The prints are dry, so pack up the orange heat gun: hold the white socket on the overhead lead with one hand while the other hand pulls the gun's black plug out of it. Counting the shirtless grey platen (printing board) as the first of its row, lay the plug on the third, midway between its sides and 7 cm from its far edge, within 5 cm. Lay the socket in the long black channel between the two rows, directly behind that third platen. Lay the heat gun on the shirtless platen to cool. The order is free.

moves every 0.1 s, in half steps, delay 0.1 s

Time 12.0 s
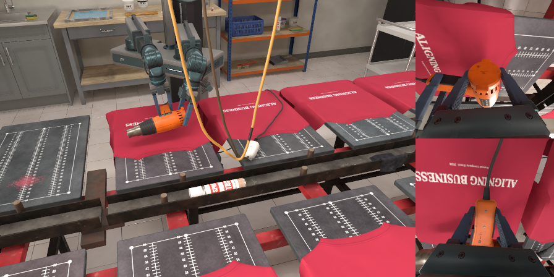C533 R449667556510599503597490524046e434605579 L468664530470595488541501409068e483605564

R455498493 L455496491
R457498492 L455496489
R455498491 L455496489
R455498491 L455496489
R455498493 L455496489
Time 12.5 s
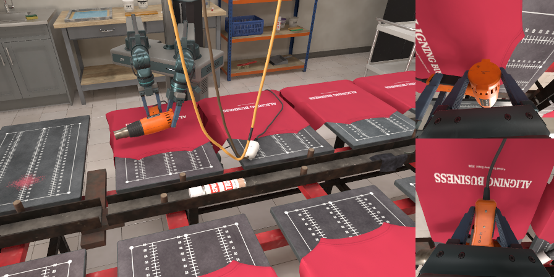C533 R437667553510599503597490524046e424605576 L456664527470595488540501409068e473605561

R455498493 L455496489
R457498492 L455496489
R455498493 L455496489
R455498493 L455496489
R455498493 L457496488
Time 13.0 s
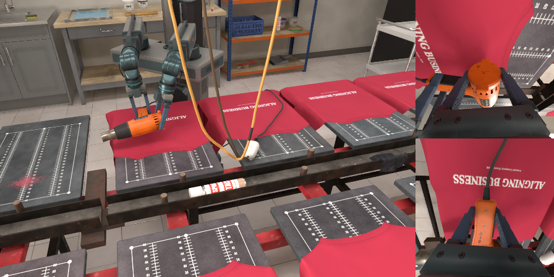C533 R425667549510599503597490524046e414605573 L443665524471595488540501409068e464605558

R457498492 L457496488
R455498493 L457496488
R455498493 L455496489
R455498493 L457496488
R455498495 L457496488
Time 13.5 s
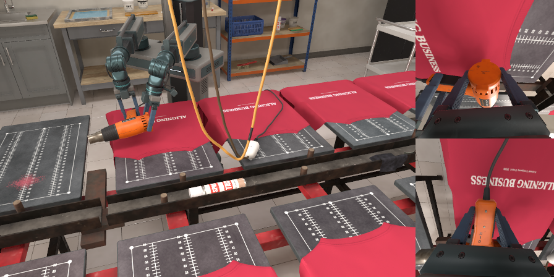C533 R413667546510599503597490524046e404605570 L431665521471595488541501409068e455605554

R455498495 L457496488
R455498495 L456496486
R455498493 L456496486
R455498495 L456496486
R453498495 L456496486
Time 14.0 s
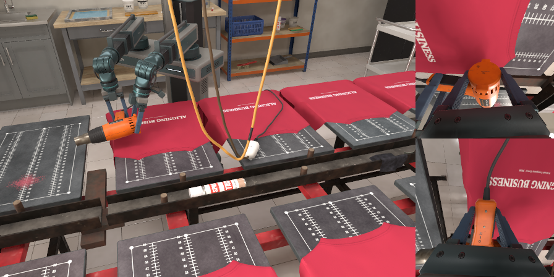C533 R402667543510599502597490524046e395605567 L421665518471595488540501408068e445605550

R455498495 L456496486
R455498495 L456496486
R455496495 L456494486
R453496495 L456494486
R455496495 L456494486
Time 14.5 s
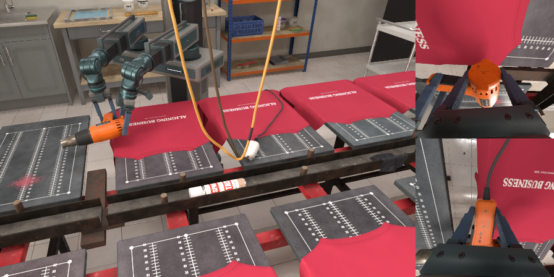C533 R389668540510599502597490524046e385605564 L407665514471595488540501408068e435605546

R455498495 L458496486
R455498495 L458496486
R453498495 L456496484
R453498495 L456494484
R453496495 L456494484
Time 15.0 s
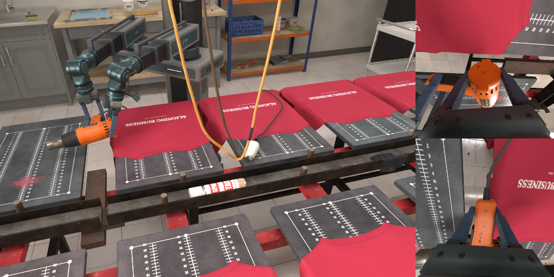C533 R377668536510599502597489524046e375605561 L395665511471595488540501408068e425605542

R455496495 L458494486
R455496495 L458494484
R455496495 L458494484
R455496497 L458494484
R453496497 L458494484
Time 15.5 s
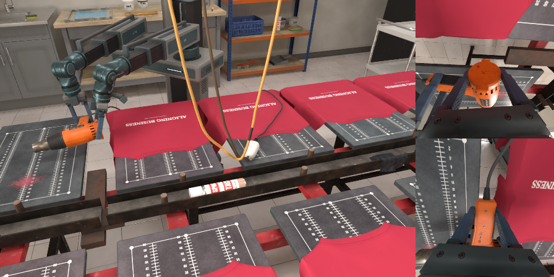C533 R365668533510599502597489524046e364605557 L383665508471595488540501408068e414605538

R453496495 L458494484
R455496495 L458494484
R455496497 L458494484
R455496497 L458494484
R455496497 L458494484
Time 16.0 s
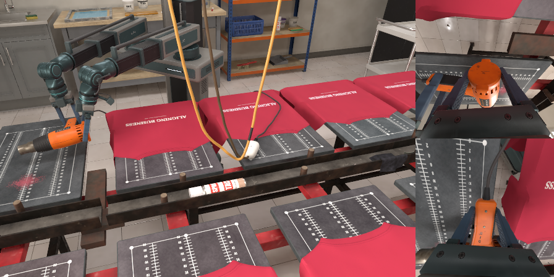C533 R353668530511599502597489524046e354605554 L371665505471595488540501408068e404605535

R455496497 L458494484
R453496497 L458494482
R455496495 L460494482
R455496497 L460494484
R464496500 L468494485
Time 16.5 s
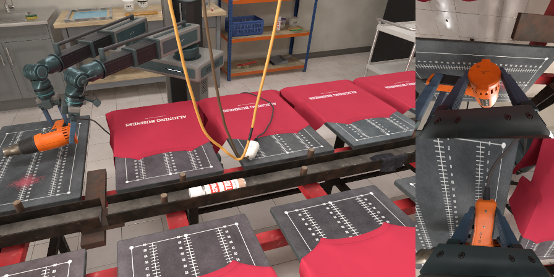C533 R341668526511599502597489524046e343605550 L359665502471595488540501408068e393605531

R472496501 L477494488
R484496504 L489494491
hold
hold
hold
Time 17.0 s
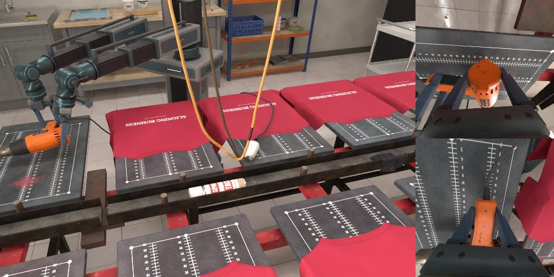C533 R335668525511599502597489524046e338605548 L353665500471595488540501408068e387605529

R501500508 L505498493
R501512508e502516502 L505510493e504516500
R501528508e502532502 L505526493e502532500
R499544508e504542504 L503542494e500542498
R499550508e504546504 L503548494e498546498
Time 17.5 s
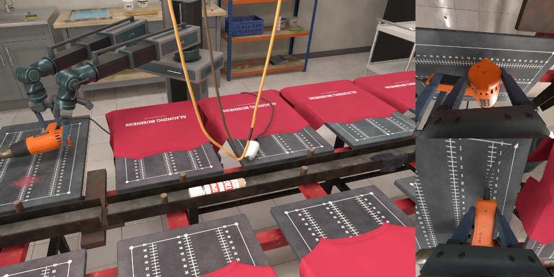C533 R335671525511599502597489524046e338608548 L353668500471595488540501408068e387608529

R501550508e504544504 L505548493e498544498
R501544508e504544504 L506542495e502544502
R501532508e504536504 L506528495e504536502
hold
L506496495
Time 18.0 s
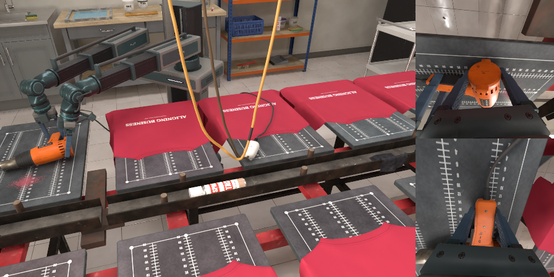C533 R335683525510599501597490524046e338620548 L353680500470595488540501408068e387620529

hold
hold
R500496502500500500500 L500496502500500500500
hold
hold
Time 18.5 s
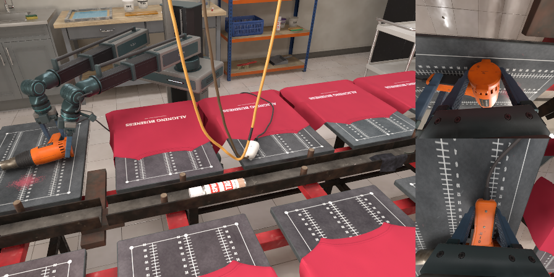C533 R335683525510599502597490524046e338620548 L353680500470595488540500408068e388620529

hold
R502496502
R500496502
hold
hold
